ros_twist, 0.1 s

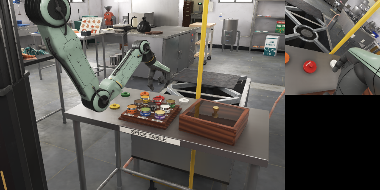R 511 386 109, 0 -1 -100, 90 45 0, 42, tips 20 15 143, 20 100 148, 8 52 90, -13 48 79. Base. Camera 331 -898 558, 7 93 -36, 100 -7 0

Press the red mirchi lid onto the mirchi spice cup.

twist: {linear: {x: 0.024, y: 0.101, z: -0.023}, angular: {x: 0.02, y: 0.02, z: 0.02}}
gripper: {position: 0.031}
thumb: {thumb_x: 0.007, thumb_y: 0.010, thumb_z: -0.012}
index: {index_x: 0.010, index_y: -0.037, index_z: -0.047}
middle: {middle_x: 0.000, middle_y: 0.000, middle_z: 0.000}
ring: {ring_x: 0.000, ring_y: 0.000, ring_z: 0.000}
cmd_vel: {linear: {x: 0.000, y: 0.000}, angular: {z: 0.00}}
